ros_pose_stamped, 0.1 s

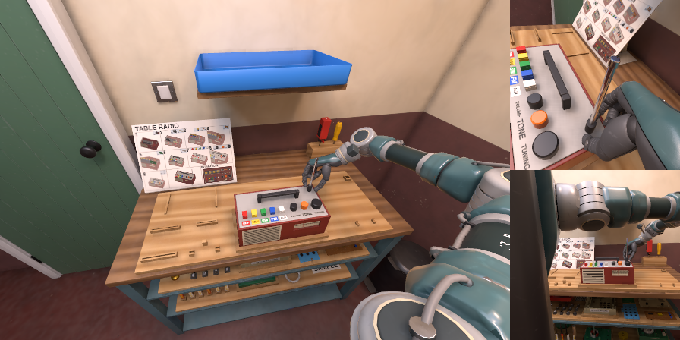R 439 -466 157, -17 39 -91, 92 40 0, 13, tips 15 27 124, 15 66 125, 6 43 74, -10 41 66, -21 39 60. Base. Head -31 40. Camera 124 -50 636, 66 -39 -64, -51 -86 0
pose: {position: {x: 0.4386, y: -0.4658, z: 0.1569}, orientation: {x: -0.535, y: -0.816, z: -0.119, w: 0.183}}
gripper: {position: 0.0128}
thumb: {thumb_x: 0.0147, thumb_y: 0.0268, thumb_z: 0.1241}
index: {index_x: 0.0148, index_y: 0.0662, index_z: 0.1254}
middle: {middle_x: 0.0065, middle_y: 0.0429, middle_z: 0.0736}
ring: {ring_x: -0.0100, ring_y: 0.0406, ring_z: 0.0657}
little: {little_x: -0.0211, little_y: 0.0387, little_z: 0.0598}
base: {forward: 0.0000, left: 0.0000, turn_left: 0.000}
head: {pan: -0.532, tilt: 0.694}

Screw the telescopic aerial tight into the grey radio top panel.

pose: {position: {x: 0.4401, y: -0.4643, z: 0.1568}, orientation: {x: -0.356, y: -0.909, z: -0.079, w: 0.204}}
gripper: {position: 0.0131}
thumb: {thumb_x: 0.0143, thumb_y: 0.0268, thumb_z: 0.1243}
index: {index_x: 0.0147, index_y: 0.0659, index_z: 0.1253}
middle: {middle_x: 0.0064, middle_y: 0.0431, middle_z: 0.0735}
ring: {ring_x: -0.0100, ring_y: 0.0407, ring_z: 0.0649}
little: {little_x: -0.0207, little_y: 0.0386, little_z: 0.0599}
base: {forward: 0.0001, left: 0.0001, turn_left: 0.000}
